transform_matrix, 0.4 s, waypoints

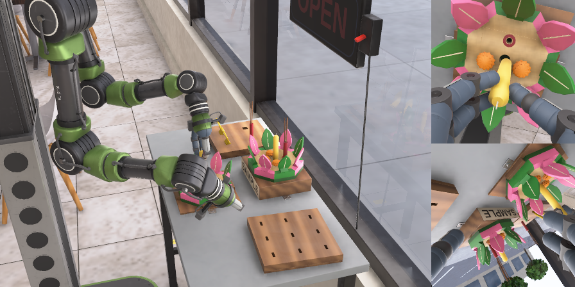R 420 -294 165, 26 74 -62, -68 59 42, 78, tips 0 -48 146, 12 47 147, -12 47 147. L 416 -44 147, -1 5 -100, 14 -99 -5, 7, tips 0 12 145, 12 -12 147, -12 -12 147. Base. Camera 159 -1406 986, 19 85 -50, 97 -24 -4
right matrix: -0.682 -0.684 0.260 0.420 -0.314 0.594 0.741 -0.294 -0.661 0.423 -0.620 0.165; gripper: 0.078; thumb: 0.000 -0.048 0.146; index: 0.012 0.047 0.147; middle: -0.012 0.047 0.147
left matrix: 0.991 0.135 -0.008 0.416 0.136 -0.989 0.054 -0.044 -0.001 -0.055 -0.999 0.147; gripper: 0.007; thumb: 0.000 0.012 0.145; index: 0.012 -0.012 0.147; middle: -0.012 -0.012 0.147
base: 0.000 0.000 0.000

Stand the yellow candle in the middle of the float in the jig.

right matrix: -0.682 -0.684 0.260 0.419 -0.314 0.594 0.740 -0.294 -0.661 0.423 -0.620 0.165; gripper: 0.079; thumb: 0.000 -0.049 0.146; index: 0.012 0.048 0.147; middle: -0.012 0.048 0.147
left matrix: 0.991 0.134 -0.006 0.416 0.135 -0.990 0.050 -0.043 0.001 -0.050 -0.999 0.144; gripper: 0.000; thumb: 0.000 0.003 0.141; index: 0.012 -0.002 0.143; middle: -0.012 -0.003 0.144
